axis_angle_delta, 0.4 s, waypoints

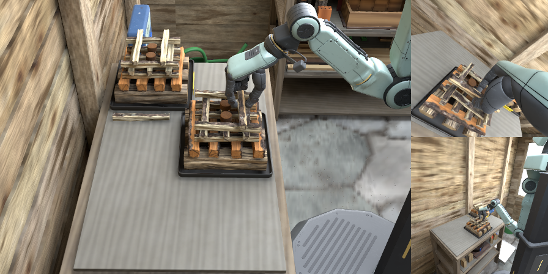R 385 265 170, 3 3 -100, 81 59 4, 8, tips 20 37 148, 21 73 150, 8 54 76, -13 52 67. Base. Camera -137 1154 1015, 42 -59 -69, -81 -59 1

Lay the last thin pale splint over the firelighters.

position: 0.1 0.1 0.2; gripper: 1.2; thumb: 0.0 -0.3 0.0; index: -0.1 0.4 0.0; middle: 0.0 -0.2 0.5; ring: 0.0 -0.2 0.6
